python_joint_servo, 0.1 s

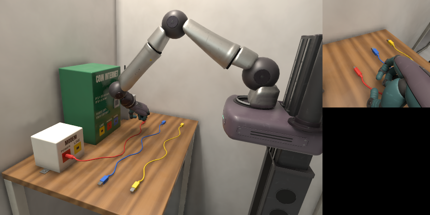R joints 1 66 8 76 133 -72 6, 563 -112 57, 24 -35 -91, -82 -58 0, 9, tips 18 29 107, 18 64 108, 7 43 74, -10 40 66, -21 39 60. Torso joints 791. Camera 182 748 464, 27 -90 -34, -95 -31 6
arm.servo_j([0.024, 1.143, 0.142, 1.328, 2.318, -1.264, 0.101])
arm.gripper.move(0.009)
arm.move_thumb(0.018, 0.029, 0.107)
arm.move_index(0.018, 0.064, 0.108)
arm.move_middle(0.007, 0.043, 0.074)
arm.move_ring(-0.010, 0.040, 0.066)
arm.move_little(-0.021, 0.039, 0.060)
torso.move(0.791)

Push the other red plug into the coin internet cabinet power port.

arm.servo_j([0.096, 1.216, 0.116, 1.255, 2.332, -1.250, 0.089])
arm.move_thumb(0.018, 0.029, 0.106)
arm.move_middle(0.007, 0.043, 0.075)
arm.move_ring(-0.010, 0.041, 0.066)
arm.move_little(-0.021, 0.040, 0.059)
